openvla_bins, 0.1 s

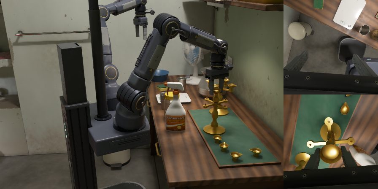R 370 -16 1481, 3 94 34, -87 19 -45, 49. L -3 -375 1921, 3 94 34, 39 30 -87, 110. Base. Camera 727, -3 -94 -34

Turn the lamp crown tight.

128 128 128 129 170 143 90 128 128 128 128 128 128 255 128 128 128
